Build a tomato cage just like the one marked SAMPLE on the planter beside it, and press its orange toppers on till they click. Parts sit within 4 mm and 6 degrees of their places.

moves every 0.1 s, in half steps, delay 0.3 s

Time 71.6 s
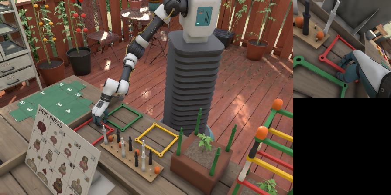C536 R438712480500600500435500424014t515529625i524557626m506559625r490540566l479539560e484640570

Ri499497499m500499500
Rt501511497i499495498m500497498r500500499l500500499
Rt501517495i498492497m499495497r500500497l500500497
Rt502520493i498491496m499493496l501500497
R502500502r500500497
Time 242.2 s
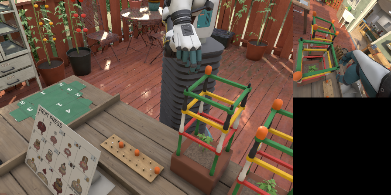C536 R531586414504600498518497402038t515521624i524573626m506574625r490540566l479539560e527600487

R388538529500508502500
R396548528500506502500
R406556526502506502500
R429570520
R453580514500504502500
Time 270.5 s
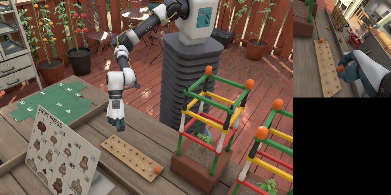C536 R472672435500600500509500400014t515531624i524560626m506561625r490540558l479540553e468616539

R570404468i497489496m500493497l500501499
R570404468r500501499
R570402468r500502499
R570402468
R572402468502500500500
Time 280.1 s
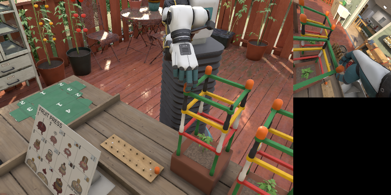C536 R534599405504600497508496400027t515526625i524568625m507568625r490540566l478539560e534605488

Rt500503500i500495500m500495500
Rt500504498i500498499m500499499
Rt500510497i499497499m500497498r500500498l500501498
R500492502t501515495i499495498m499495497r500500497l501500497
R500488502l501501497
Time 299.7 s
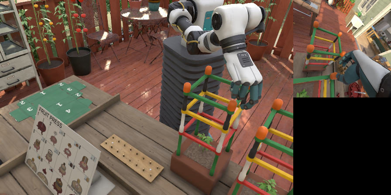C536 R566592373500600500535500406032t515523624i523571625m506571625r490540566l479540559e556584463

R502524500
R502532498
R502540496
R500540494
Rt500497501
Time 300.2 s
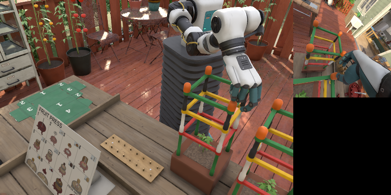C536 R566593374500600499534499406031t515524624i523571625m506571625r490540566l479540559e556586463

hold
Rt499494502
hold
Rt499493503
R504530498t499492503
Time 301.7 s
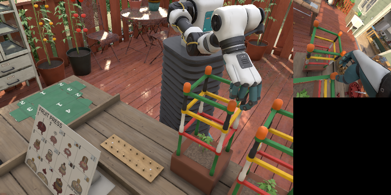C536 R566591376500600500534500406036t514519625i523571625m506571625r490540566l479540559e555589463

R500530506
R502518504
R502508504
hold
R500498504
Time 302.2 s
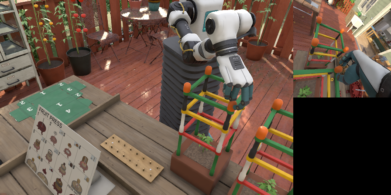C536 R564598379500600500534500406033t515523624i523571625m506571625r490540566l479540559e553597465

hold
hold
hold
R502498504t500504500i500496500m500496500
hold
Ri500496500m500496500
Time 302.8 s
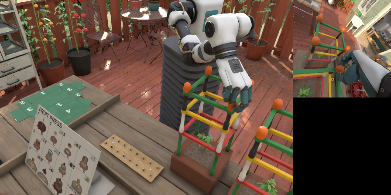C536 R564599379500600500534500406033t515523624i523571625m506571625r490540566l479540559e553598465

Rt500503500i500496500m500496500
Rt500503500i500496500m500496500
Rt500503500i500496500m500496500
Rt500503500i500496500m500496500
Rt500499500i500501500m500496500
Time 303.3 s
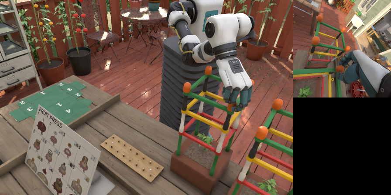C536 R564599379500600500534500406021t515528624i523564625m506564625r490540566l479540559e553598465

R500492504t500503499i500499499m500499499
R500490504t500509498i500497499m500498499r500500498l500500499
R502488504t501510497r500500497l500500497
Rt500507499
R502492504t500507498i499496499m500496498r500500497l501500498
Rr500500497l501501498
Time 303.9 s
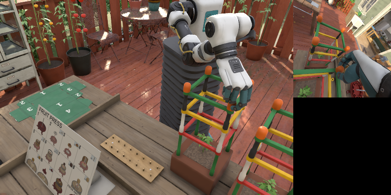C536 R564598379500600500534500406018t515530624i524563625m506563625r490540565l479540559e553597465

Rt501509498i499495499m500495498l501501498
Rr500500497l500500498
Ri499495499l500500498
Rr500501497l500500498
Rt501510497l500501498
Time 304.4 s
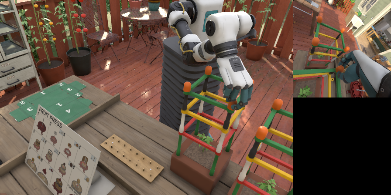C536 R564598379500600500534500406017t515530624i524562625m506562625r490540559l479540554e553597464

R500498504i499494498r500501498
R500504504r500501498l500501499
R500506504l500501499
Rt501511497r499501499
Rm500495498r499502499
hold
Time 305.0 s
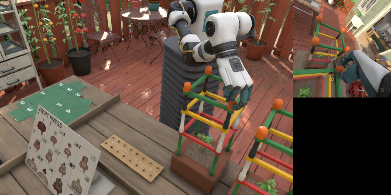C536 R564599379500600500534500406017t516530624i524562625m506562625r490542557l478541551e553598465

Rt501512497i499494498r500501500
hold
hold
R502498504
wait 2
Rt500506498i499497499m500497499
Rt501500500i500500501m500499500
Rt500498500i500502500m500502500
Rt500496500i500504500m500505500
Rt500491500i500510499m500511500r500499502l500499501
Rt500492500i500509500m500510500r500500504l501498505
Rt500495500m500506500r500499504l500499503
R500496506r500497504l501498505
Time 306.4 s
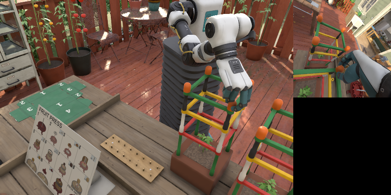C536 R564599379500600500534500406024t516527624i524565625m507565625r490543556l478542551e553598465

R500486506r500498504l500499504
R500466504r500499505
R496442500498500500500
R488430497l501500501
R467442489494500500500r500500501l501500501
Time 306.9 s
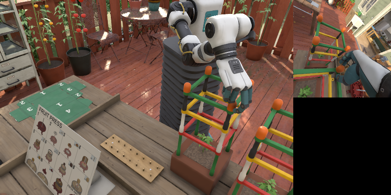C536 R564597380500600500534500406038t515520624i524573625m507573625r490540564l478539558e553597464

R438468475490500501500
R415496463486500501500
R402508458486500501500
R404512460486500501500
R409512461486500501500
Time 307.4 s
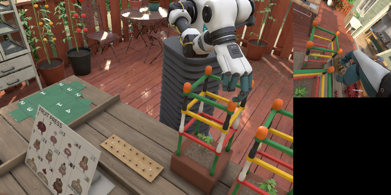C536 R554588374500600495535495406038t515520624i524573625m507573625r490540566l479539559e548587462

R423510468486500501500
R438508475488502501500
R461504485
R482500495
hold
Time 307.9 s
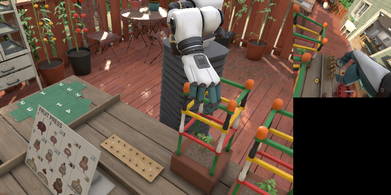C536 R534591365499599485535486407038t515520624i524573625m507573625r490540566l479539559e536585462

hold
hold
hold
hold
hold
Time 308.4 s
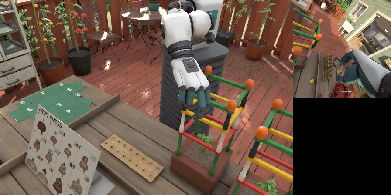C536 R531592363499599483534485407038t515520624i524573625m507573625r490540566l479539559e535584462

R502494506
hold
hold
hold
hold
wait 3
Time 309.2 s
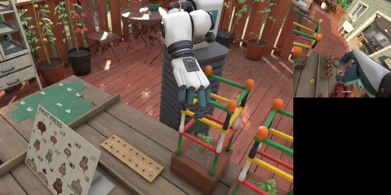C536 R531591363499599483534485407038t515520624i524573625m507573625r490540566l479539559e535584462

hold
hold
hold
hold
hold
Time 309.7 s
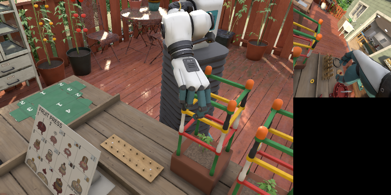C536 R531591363499599483534485407038t515520624i524573625m507573625r490540566l479539559e535584462

done
